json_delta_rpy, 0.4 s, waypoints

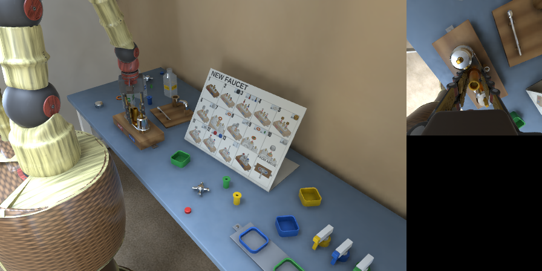R 421 229 78, 0 0 -100, 87 -50 0, 34. Base. Camera -101 -818 809, 52 62 -59, 77 -64 0

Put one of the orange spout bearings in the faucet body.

{"arm": {"position": {"x": -0.4, "y": 0.4, "z": -0.4}, "rotation": {"roll": -0.1, "pitch": 0.1, "yaw": 0.0}, "grip": 0.37}}
